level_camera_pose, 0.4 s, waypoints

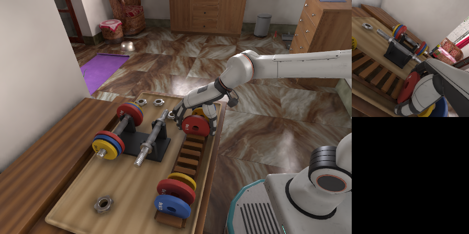R 58 542 573, 0 100 0, -96 0 29, 108, tips 31 3 178, 31 127 178, 6 138 178, -18 139 173, -40 138 151. Base. Camera 596, -3 65 76, 100 4 0
R515636393500600500404500529108t500500500i500500500m500500500r500500500l500500500 B500500500

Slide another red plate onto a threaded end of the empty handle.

R514632394500600500404500529093t504521501i499480500l500502500
